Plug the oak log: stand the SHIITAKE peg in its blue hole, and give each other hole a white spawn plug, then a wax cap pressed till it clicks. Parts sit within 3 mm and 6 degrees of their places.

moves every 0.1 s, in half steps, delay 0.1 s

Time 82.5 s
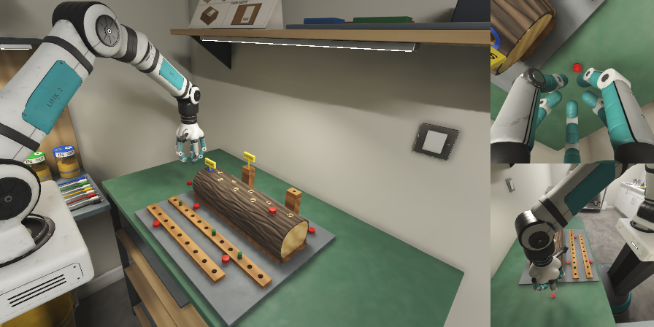C526 R451607481499600499442500581030t500477646i523493647m514519647r486519647l478493647e421496397

R492570502
R498544499
hold
hold
hold
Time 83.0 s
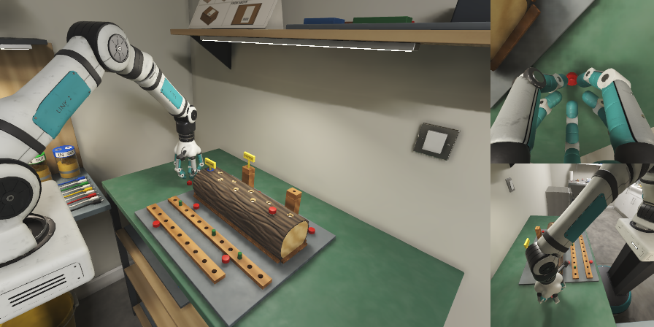C526 R449623483500600500441500581031t500477646i523493647m514519647r486519647l478493647e422503403

R499498497
hold
R501500498
hold
hold
hold
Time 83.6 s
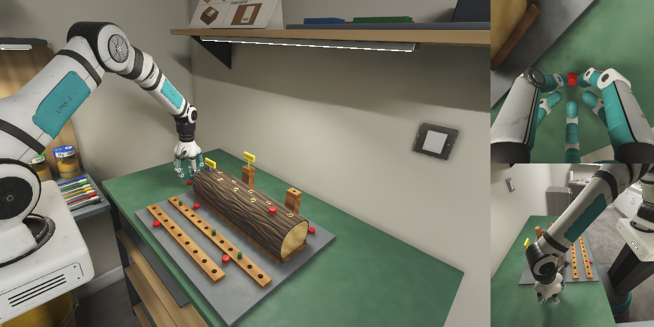C526 R449624483500600500441500581031t500477646i523493647m514519647r486519647l478493647e422503403

R499504497500494500500
R499514497500488500500
R499524497500486500500
R499530497501486498500
R499532497
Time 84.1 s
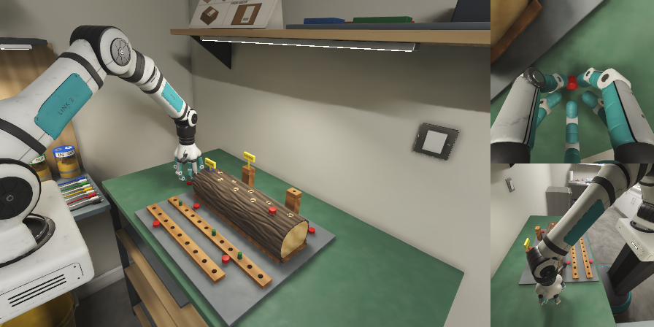C526 R449628483500600500435500576031t500477646i523493647m514519647r486519647l478493647e422505404

R499526497t500502500i498501500m499498500r501499500l502501500
R501514498502500501500t500505500i495502500m497496500r503496500l505502500
Rm497496500
R500500496t500505500i495502500m496495500r503496500l505502500
Rt500505500i495502500m496496500r503496500l505502500
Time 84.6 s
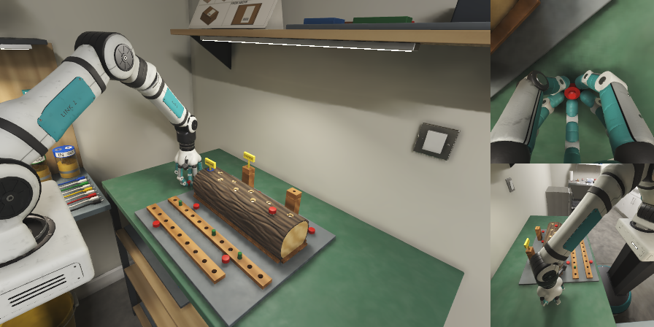C526 R449633483500600500433500574022t500481647i519494647m511515647r488516647l482494647e423508406

Rt500501499i499500499m499499499r501499499l501500499
Rt500502498i496501497m497496497r503496497l505501497
R499496497
R499480497r502497498
R499458493i497501499
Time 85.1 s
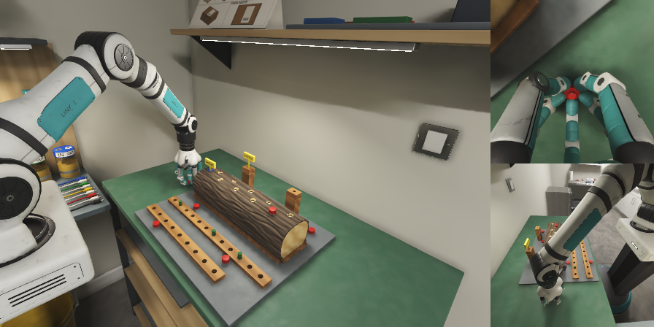C526 R449632483500600500433500574018t500483646i516495646m510514646r490514646l484495646e423508406

R499436477
R497422460
R493422442
R492430432
R494456433
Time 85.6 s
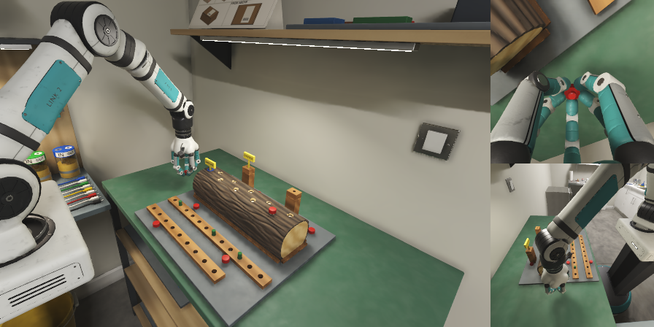C526 R448615473500600501433499574018t500482646i517495646m510514646r490514646l484494646e420495396

R494486440
R495526456
R496554470
R498570483
R500566491
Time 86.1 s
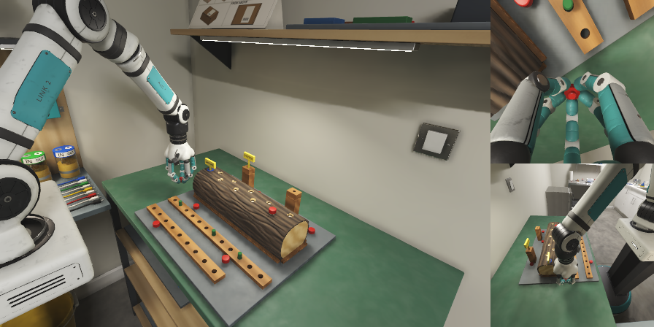C526 R446619461500600500433500574018t500482646i517495646m510514646r490514646l484494646e419488389

R500550496
R499532497i498501499m498497498r501499499l503501498
R499514497t500501500i499500500m499499500r500499500l501500500
Rt500499500i501500500m500501500r500501500l499500500
hold
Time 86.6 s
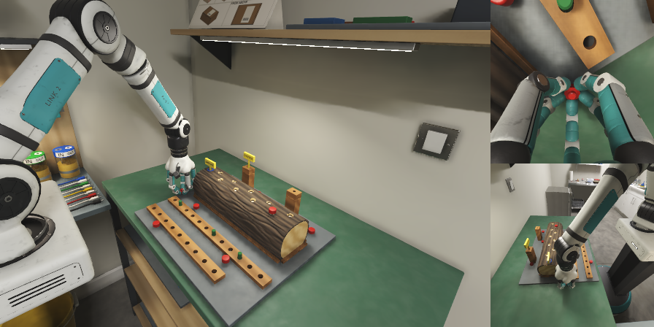C526 R446630461500600500433500574019t500482646i517494646m510514647r489514646l483494647e421493394

Rt500499500i501500500m501501500r499501500l499500500
Rt500499500i501499500r499501500
Rt500497500i503499500m502502500r498502500l497499500
Rt500493500i507498500m504506500r496505500l493498500
Rt500490500i510497500m506509500r494508500l490497500
hold
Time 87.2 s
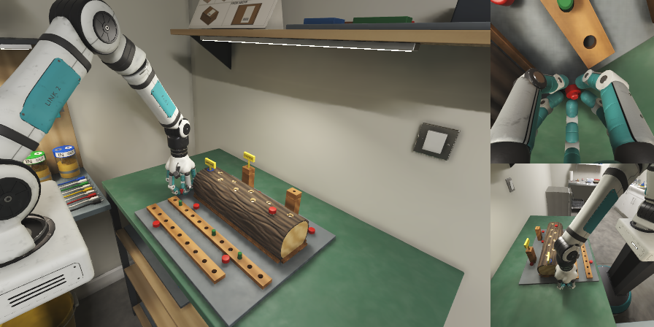C526 R446630461500600500433500574029t500477646i522493646m513518647r487518646l479493646e421493394

hold
hold
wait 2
R499496497r500501500
R499486497
R501472498
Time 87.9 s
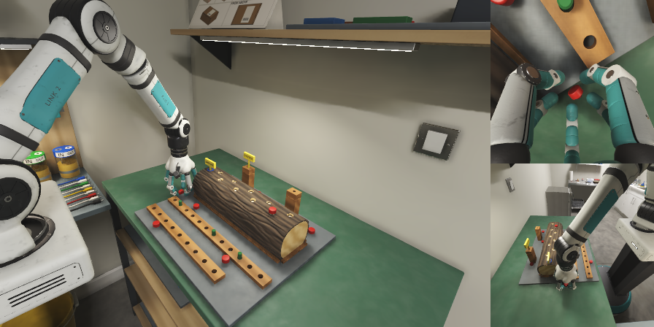C526 R446629461500600500433500574043t500470646i528491646m517524647r483524646l472491647e421493394

R501466498
R500468496
R499480497
R499492497
hold
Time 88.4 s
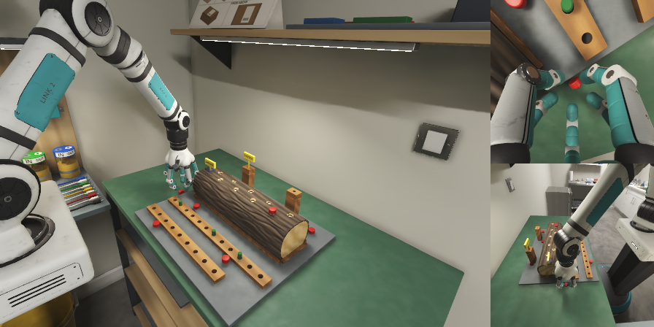C526 R446623461500600501433500574043t500470646i528491646m517524647r483524646l472491647e420490391

hold
R499484497504500500500t500503500i497501500m498497500r501498500l503501500
R498474499511500501500t500504500i496501500m497496500r502497500l504501500
R493486505520500502500t500504500i496501500
R488508509524500502500t500501500i498501499m498497499l503501499
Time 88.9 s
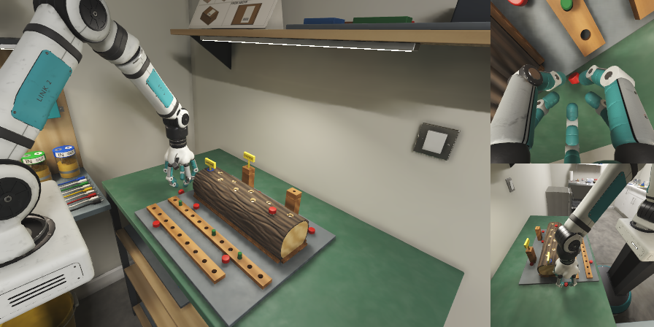C526 R446620462499600506433495574038t500473646i526492647m516522647r484523646l475492647e420488389

R489528508524500502500t500503499i495502498m497495498r503496499l505502498
R495538502520500502500t500501500i499500500m500499500r501499500l501500500
R499536497512500500500t500502499i497501499m498497499r501498499l503501499
R499524497t500499501i501499501m501502501r500500501l498499501
R492506502
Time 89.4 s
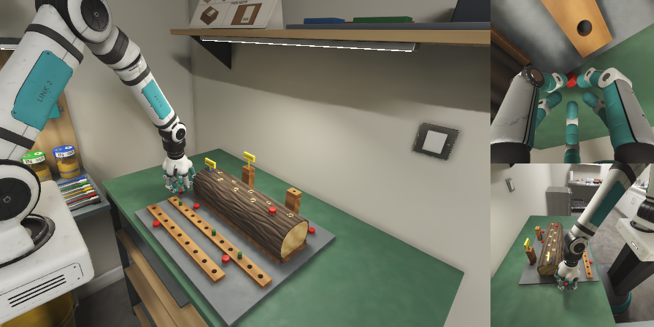C526 R444628464499598522433483572031t500476646i522493645m513518646r486520646l478493646e420488389

R485492510t500499501
R482488515
R481494514
R481498514
R481500514
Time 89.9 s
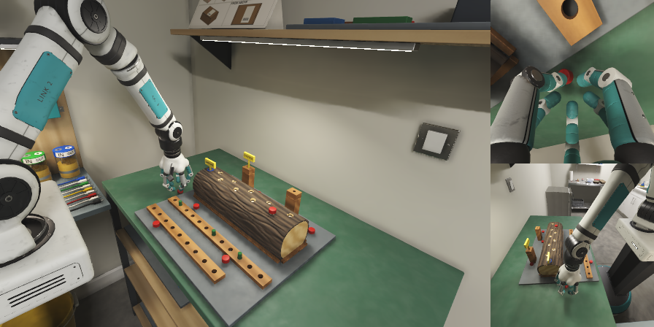C526 R440627467499598522433483572033t500475647i523492646m514520647r486520647l476492646e419489390

hold
R496496500
R499480497
R501466498
R502474496
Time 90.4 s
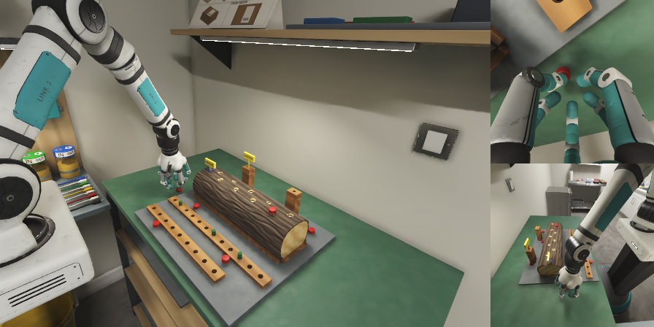C526 R438625469499598522433483572033t500475647i523492646m514520647r486520647l476492646e417489391

R500490496
hold
hold
R506496494497500501500t500502500i499501500m499499500r501499500l501501500
R512494491491500500500t500502499i498501499m498497499r502497499l503501499
R515502490482500499500t500506498i493503497m495493497r505493497l508503497
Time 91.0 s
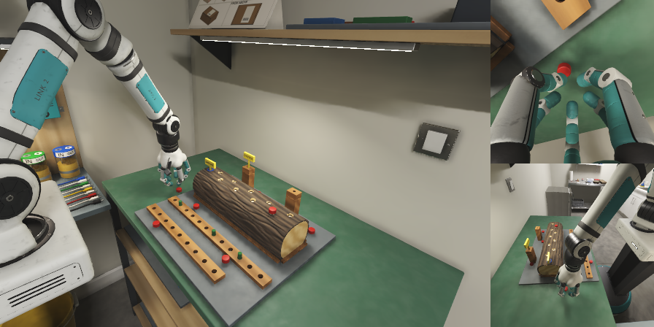C526 R438623469499598521433483572033t500475647i523492646m514520647r486520647l476492646e417487389

R514514492476500498500t500501500i500500501m500499500r500499500l501500500
R510526494474500497500t500502499i497501499m498497498r502497498l503501499
R506528497479500497500t500498502i503499502m502503502r498503502l497499502
R502528496t500498501
R499526497497500501500t500500501i501500501m501501501r499501501l499500501
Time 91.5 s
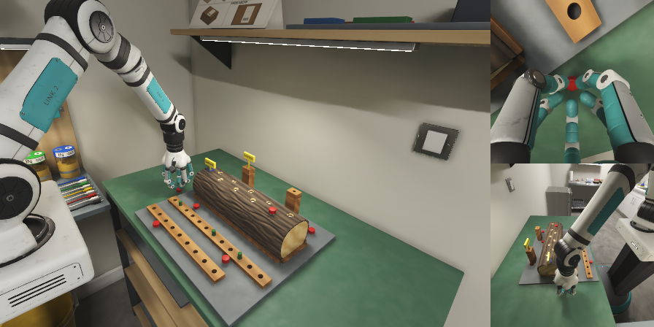C526 R441628467500600502433499574024t500479646i520494645m512516645r488516645l480494645e419494396

R499516497t500504500i496501500m498497500r502497500l504501500
Rt500505500m497496500r503496500
Rt500505500i495501500r503496500l505501500
R499498497t500504500i496501500m497497500r503497500l504501500
Rt500503498i496501498m497496498r503496498l504502498
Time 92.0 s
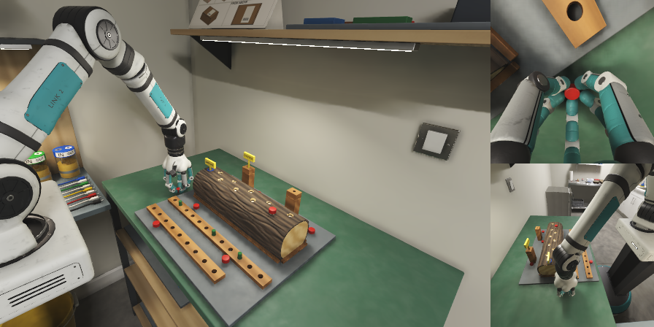C526 R441632467500600500433500574020t500482647i518494646m511515647r489514647l483494646e419497398

Rt500506496i492503495m495493495r505493495l508503495
R499496497t500508495i489504493m493490493r507490493l511504493
R499478497
R500454496i491503495
R506428494
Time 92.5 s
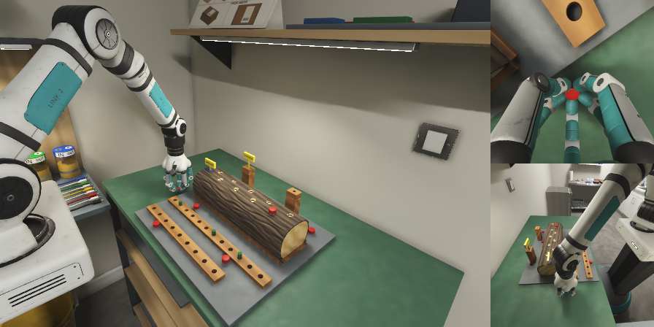C526 R441630467500600500433500574016t500484646i515495645m509513646r491513646l485495645e419496397

R514410492l509503495
R528406483
R544410474
R560422467
R571432462
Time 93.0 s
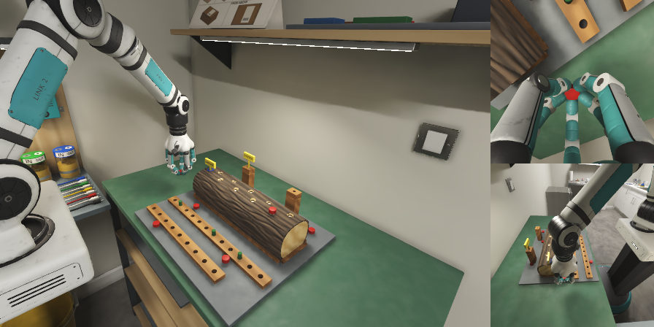C526 R447608464500600501433499574016t500484646i515495645m509513646r491513646l485495645e418485386

R578446458
R584456455
R588466452
R589476451
R583490452
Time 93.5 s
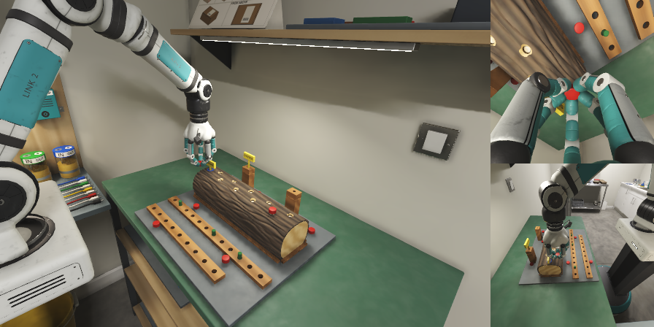C526 R469595453499600501433499574016t500484646i515495645m509513646r491513646l485495645e424481376

R573504458
R549522472
R524532486
R508522493
hold
